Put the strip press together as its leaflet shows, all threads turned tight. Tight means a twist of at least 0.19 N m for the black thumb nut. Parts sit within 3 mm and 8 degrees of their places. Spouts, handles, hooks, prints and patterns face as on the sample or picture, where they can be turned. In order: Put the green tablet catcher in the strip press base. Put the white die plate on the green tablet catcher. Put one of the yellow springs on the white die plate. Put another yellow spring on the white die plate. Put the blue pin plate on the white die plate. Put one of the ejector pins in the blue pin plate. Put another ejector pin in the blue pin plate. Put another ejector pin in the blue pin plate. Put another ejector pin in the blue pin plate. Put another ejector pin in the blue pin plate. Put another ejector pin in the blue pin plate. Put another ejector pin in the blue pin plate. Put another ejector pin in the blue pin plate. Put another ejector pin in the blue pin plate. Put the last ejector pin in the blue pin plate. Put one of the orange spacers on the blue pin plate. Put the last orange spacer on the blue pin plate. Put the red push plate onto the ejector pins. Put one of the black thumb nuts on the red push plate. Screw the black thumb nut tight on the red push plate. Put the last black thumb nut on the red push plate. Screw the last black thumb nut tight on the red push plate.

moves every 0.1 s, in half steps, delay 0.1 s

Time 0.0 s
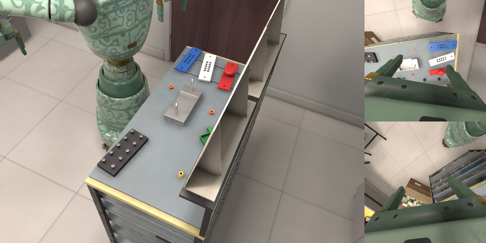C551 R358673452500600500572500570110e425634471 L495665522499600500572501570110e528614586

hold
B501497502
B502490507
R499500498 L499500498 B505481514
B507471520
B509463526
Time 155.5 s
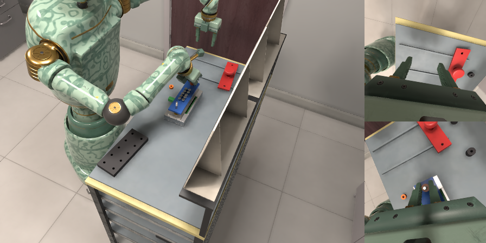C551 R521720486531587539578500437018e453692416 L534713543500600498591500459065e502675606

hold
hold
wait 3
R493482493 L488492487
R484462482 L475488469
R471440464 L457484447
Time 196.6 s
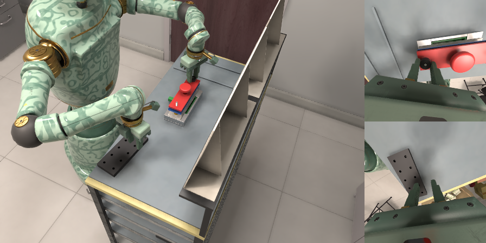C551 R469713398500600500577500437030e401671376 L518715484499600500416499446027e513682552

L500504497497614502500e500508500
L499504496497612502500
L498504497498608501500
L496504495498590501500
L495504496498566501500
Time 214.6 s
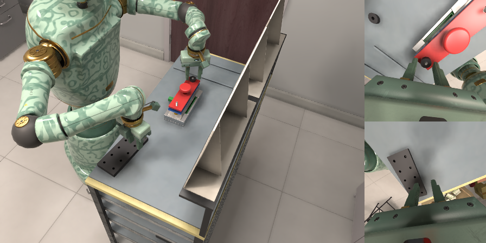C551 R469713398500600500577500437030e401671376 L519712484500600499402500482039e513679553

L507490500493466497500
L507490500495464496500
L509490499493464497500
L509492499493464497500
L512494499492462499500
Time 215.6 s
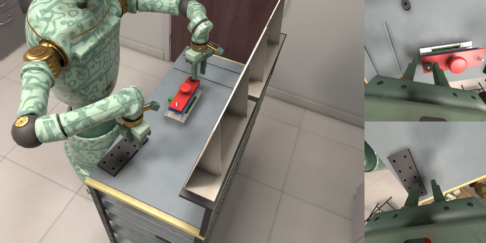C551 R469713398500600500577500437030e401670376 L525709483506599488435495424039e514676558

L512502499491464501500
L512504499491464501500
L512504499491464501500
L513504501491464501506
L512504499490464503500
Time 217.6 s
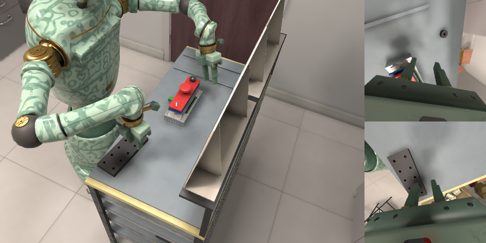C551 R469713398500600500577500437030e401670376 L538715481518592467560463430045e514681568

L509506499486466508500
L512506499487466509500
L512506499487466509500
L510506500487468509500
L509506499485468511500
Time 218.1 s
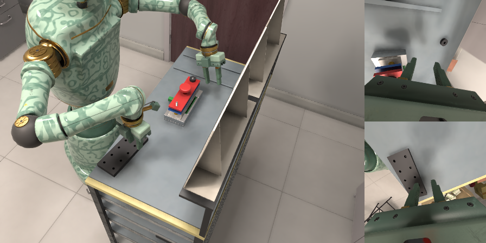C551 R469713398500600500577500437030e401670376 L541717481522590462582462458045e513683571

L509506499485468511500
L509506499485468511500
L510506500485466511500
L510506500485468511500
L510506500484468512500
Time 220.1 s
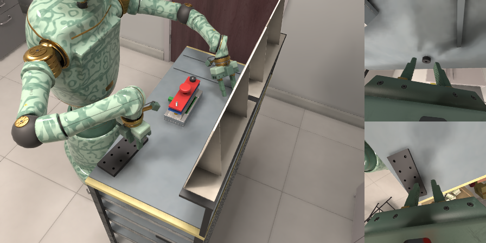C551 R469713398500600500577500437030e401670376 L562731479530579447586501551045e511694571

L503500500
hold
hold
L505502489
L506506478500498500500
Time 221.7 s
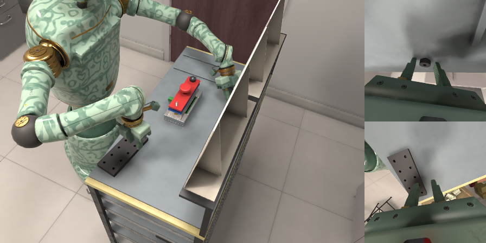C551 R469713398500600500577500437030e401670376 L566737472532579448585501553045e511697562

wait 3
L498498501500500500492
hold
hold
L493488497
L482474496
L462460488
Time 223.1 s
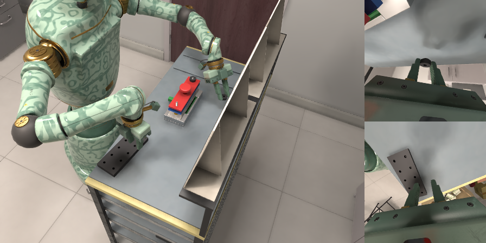C551 R469713398500600500577500437030e401670376 L548722466532579448585501553026e513690563

L415448465
L414452463500502500500
L415456461
L416460462
L411468463
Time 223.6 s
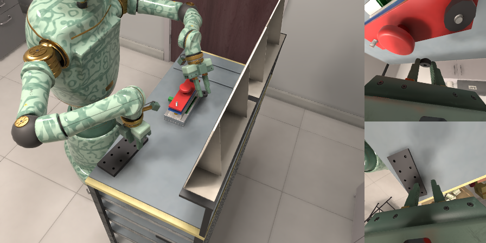C551 R469713398500600500577500437030e401670376 L525709456531579447585501552026e513682554

L413476462500502500500
L425490468
L440504475
L458510483
L474510492500502500500
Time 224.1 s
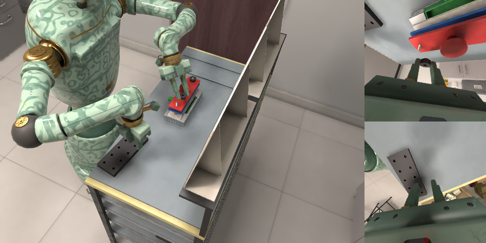C551 R469713398500600500577500437030e401670376 L506706448530579447586502551026e511678543

L488506497
hold
hold
hold
L498500501
L498504501
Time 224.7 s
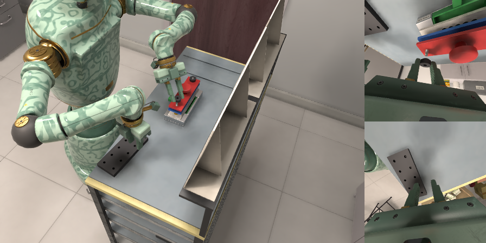C551 R469713398500600500577500437030e401670376 L503708447530579447586502551026e511678543

L498506501501500502500
L498508501
L498508501
L498508501
L498508501
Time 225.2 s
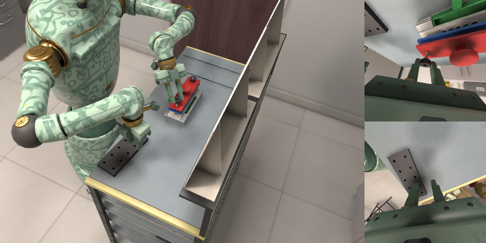C551 R469713398500600500577500437030e401670376 L503710447529580447586502551026e511680543

L498512501
L498516501
L498500501501500502500
hold
hold
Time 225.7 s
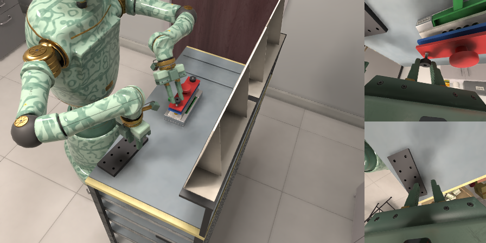C551 R469713398500600500577500437030e401671376 L503710447529580447586502551026e511680543

L500498500
hold
hold
L498494501
L498488501
hold
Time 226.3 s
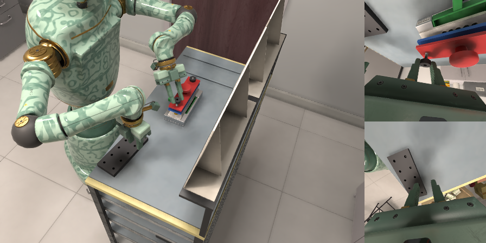C551 R469713398500600500577500437030e401670376 L503709447529580447586502551026e511679543

hold
hold
L498492501
L498488501
hold
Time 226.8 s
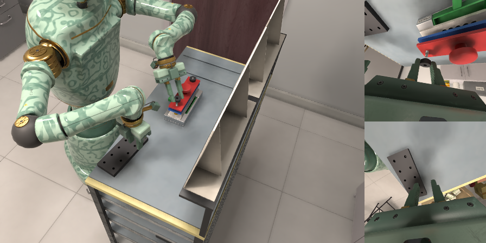C551 R469713398500600500577500437030e401670376 L503707447529580447586502551026e511678543

hold
L500498500
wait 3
L498502501
L498504501
L498506501
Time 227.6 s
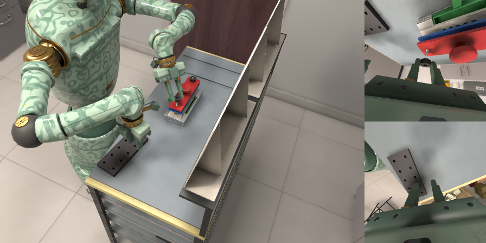C551 R469713398500600500577500437030e401670376 L503708447529580447586502551026e511678543

L498508501
L498508501
L501506502
L500506500
L498508501
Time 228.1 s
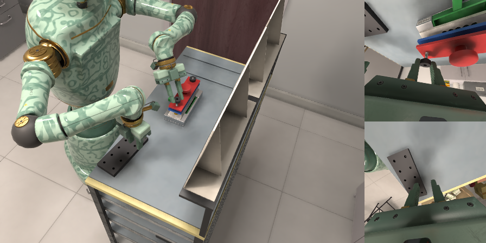C551 R469713398500600500577500437030e401670376 L503710447529580447586502551026e511680543

L498508501
L498510501
L500512500
L498512501
L498510501
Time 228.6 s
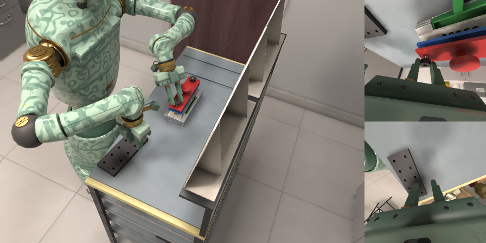C551 R469713398500600500577500437030e401670376 L503713447529580447586502551026e511682543

L498510501
L500510500
L500500500
hold
hold
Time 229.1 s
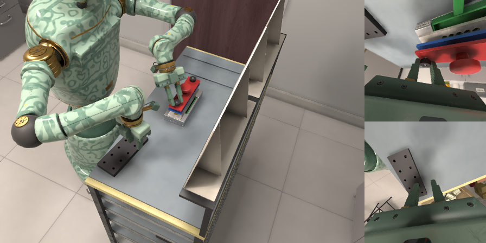C551 R469713398500600500577500437030e401671376 L503713447529579447586502551026e511682543

L500500500500500500500
hold
hold
L500500500500500500514
hold
hold
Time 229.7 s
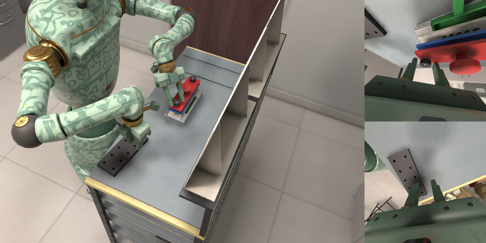C551 R469713398500600500577500437030e401670376 L503714447529579447586503551040e511682543

L498498501504500502500
L498498501508500504500
L500500500514500509500
L498500501522502514500
L498500501526502516500
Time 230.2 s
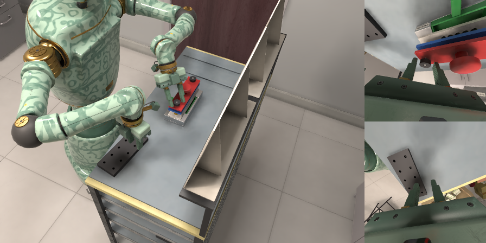C551 R469713398500600500577500437030e401670376 L503714447524586456586502551040e510679540

L497500502529502516500
L497498502529502516500
L497498502529502516500
L498498504528502514500
L500496503528500514500
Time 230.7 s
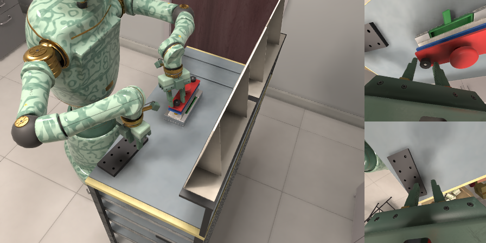C551 R469713398500600500577500437030e401670376 L503714448509598480587502549040e506671529

L497496502523500515500
L497496502518502512500
L500498503515502507500
L500498503511500505500
L498498501505500504500
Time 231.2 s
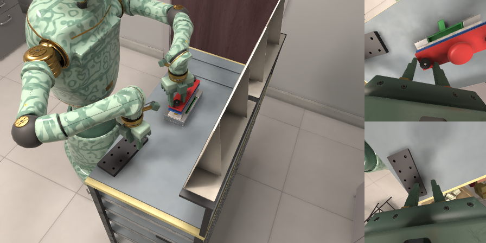C551 R469713398500600500577500437030e401670376 L502714448499600497587502549040e501667521

hold
hold
L498500501
L498504501
L500506503502500499500
L501504502
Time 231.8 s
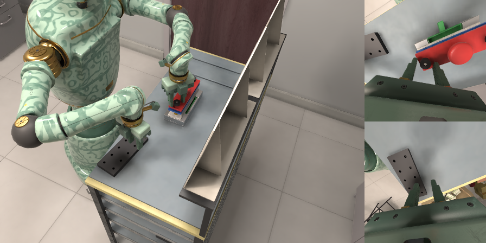C551 R469713398500600500577500437030e401670376 L502714448498600498587502549040e501668521

hold
hold
L498500501500500500480
hold
hold
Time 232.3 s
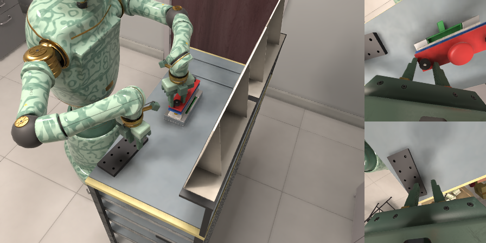C551 R469713398500600500577500437030e401670376 L502715448499600499587502549027e501668521

hold
hold
L498498501499500498492
hold
hold
L500498500500500500500
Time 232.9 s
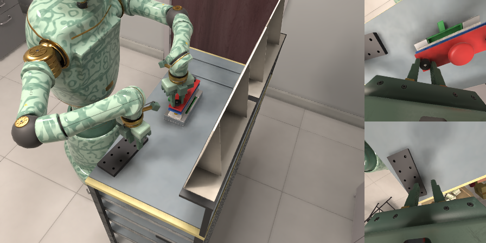C551 R469713398500600500577500437030e401670376 L502715448499600498587502549027e501668521

hold
hold
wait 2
L498498501500522500500
L498500501500548500500
L498500501500576500500
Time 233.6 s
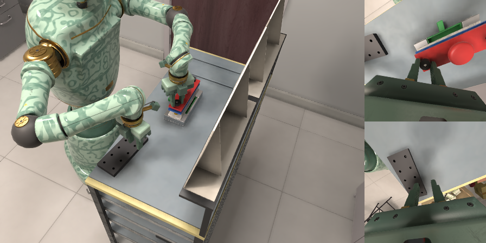C551 R469713398500600500577500437030e401670376 L502715448499600499592502538027e501669521

L498500501500596500500
L498500501500606500500
L498500501500610500500
L498500501498610501500
L496500501498610501500e493538493
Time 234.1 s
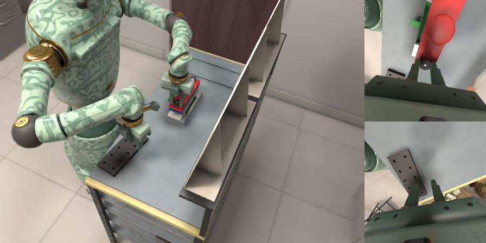C551 R469713398500600500577500437030e401670376 L503715448499600499586500449027e500677519

L496502501500608500500
L496502501498608501500
L496502501498608501500e498512497
L496502501498608501500e501500502
L496502501498608501500e501500502
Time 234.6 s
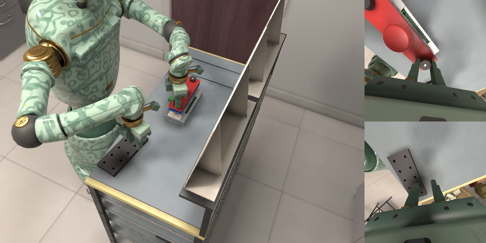C551 R469713398500600500577500437030e401670376 L503715448499600499503499400027e499681517

L496502501498610501500e501502502
L496502501498608501500e501502502
L496502501498608501500e501504502
L496502501498610501500e501506502
L496502501500608503500e501504502
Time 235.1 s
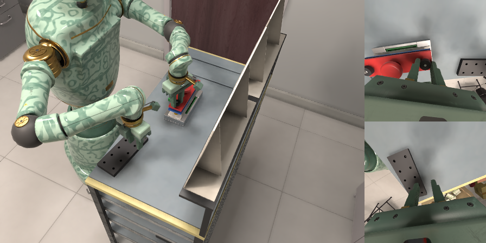C551 R469713398500600500577500437030e401670376 L503715448500600499416499446027e499682517

L496502501500608503500e501502502
L496502501500606503500
L496502501500586503500
L496502501500562503500
L496502501500532503500
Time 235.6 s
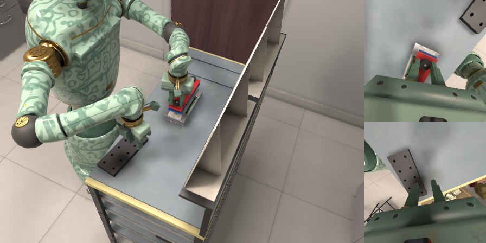C551 R469713398500600500577500437030e401671376 L503715448500600498405500532027e498684517

hold
hold
L498498501500500500500
hold
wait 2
L498500501500474503510e507482507
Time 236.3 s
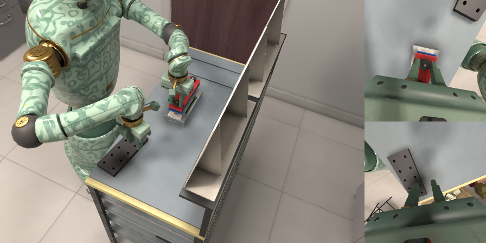C551 R469713398500600500577500437030e401671376 L503715448500600498409501541027e498685517

L497500502500446503500
L498500501501418502500
L498500501501396502500
L501498502500386500500
L501498502500384500500
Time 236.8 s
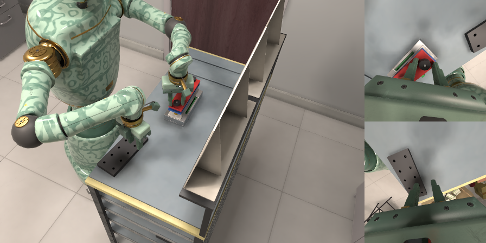C551 R469713398500600500577500437030e401670376 L502715448499600498407498464037e501677519

L498498501500384500500
L500498500502384499500e501474502
L500496500500384500500
L500498500500384500500
L501498502500384500500
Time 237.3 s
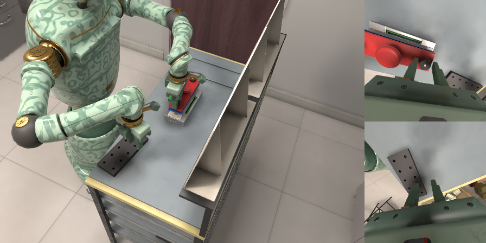C551 R469713398500600500577500437030e401671376 L503715448499600498489498401037e501669521

L498498501500384500500
L498496501500384500500
L498496501500384500500
L500498500500384500500
L500498500500384503500
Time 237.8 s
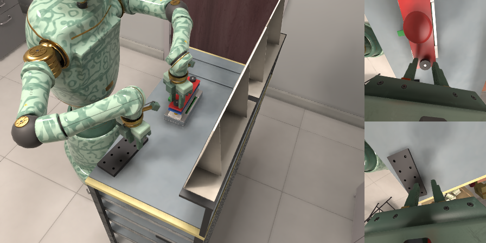C551 R469713398500600500577500437030e401671376 L502715448499600499583500444037e500660521

L500498500500384503500e489462498
L500498500500384500500
L498496501500384500500
L498496501500384500500
L498498501501384502500e490484497
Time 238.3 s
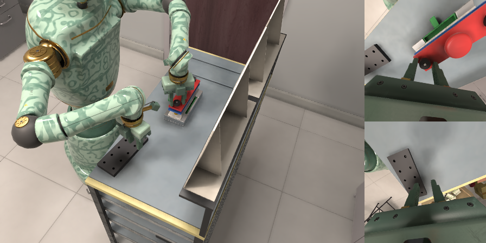C551 R469713398500600500577500437030e401671376 L502715448499600499588501547037e497650520

L500498500500384503500e499498498
L500500500500384500500e501502504
L498498501500388500500e500498500
L498498501500410500500e501502502
L500500500500434500484
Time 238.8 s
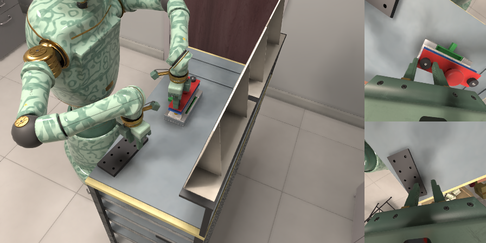C551 R469713398500600500577500437030e401671376 L502715448499600499506501600037e496650520

L500498500500464500500
hold
hold
L497498500498504501500
L497498500498524501494
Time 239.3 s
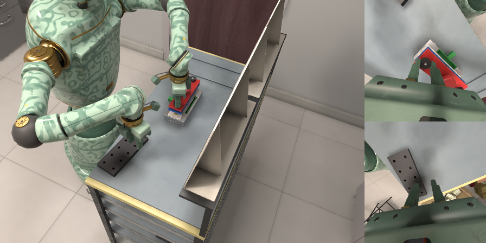C551 R469713398500600500577500437030e401671376 L503715448499600499491501600025e496649520

L497500500500550500500
L497500500500578500500
L498500501500602500500
L497500502500614500500
L497502502500614500500
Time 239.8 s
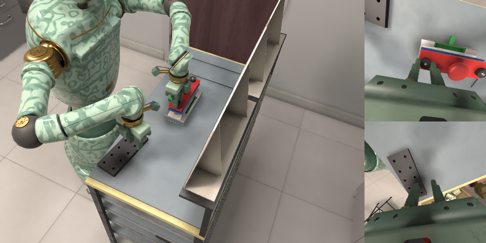C551 R469713398500600500577500437030e401671376 L503715448499600499561502579025e499656521

L497502502500616500500
L498502504500614500500
L498502504500614500500
L498502504500616500500
L498504504500616500500
